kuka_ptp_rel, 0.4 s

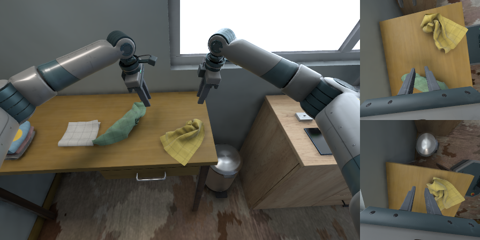R joints 73 28 -69 85 75 -90 -37, 706 -121 972, 9 17 -98, -100 1 -9, 31. L joints 76 27 -75 85 78 -86 -36, 701 107 973, 8 -17 -98, -100 1 -9, 32. Torso joints 765. Base. Head -3 49. Camera 135 -4 1487, 65 -3 -76, -5 -100 0

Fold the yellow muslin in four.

R: PTP_REL {A1 -2.54, A2 2.97, A3 -0.69, A4 13.58, A5 -4.86, A6 0.73, A7 9.48}
R: GRIP(33.7)
L: PTP_REL {A1 -0.97, A2 1.49, A3 0.57, A4 2.23, A5 0.78, A6 0.69, A7 -1.45}
